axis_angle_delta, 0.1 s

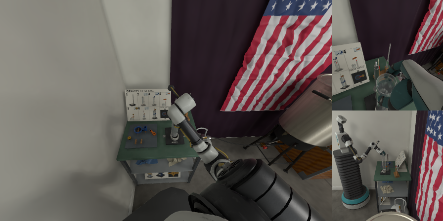R 468 -405 335, 48 13 -87, 26 -97 0, 44, tips 16 17 124, 24 75 125, 7 76 126, -10 43 56, -22 42 51. Base. Head -33 42. Camera 62 -52 799, 62 -41 -67, -55 -84 0

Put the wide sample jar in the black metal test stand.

position: -0.3 0.1 0.0; rotation: 0.31 -0.91 -0.28 0.1; gripper: 2.9; thumb: 0.4 3.4 -1.0; index: -0.2 -1.8 -0.4; middle: 0.0 -1.8 -0.6; ring: 0.0 -0.1 0.0; little: 0.0 0.0 0.0
base: 0.0 0.0 0.0
